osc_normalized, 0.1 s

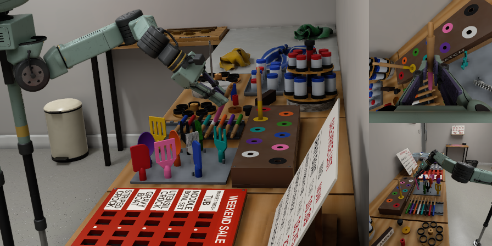R 847 -209 177, 71 8 -70, -42 -75 -51, 13. Base. Camera 948 -1878 655, -12 94 -31, 99 10 -8

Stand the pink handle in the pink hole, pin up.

[0.119, -0.110, 0.041, -0.157, -0.115, 0.066, 1.00, 0.000, 0.000, 0.000]
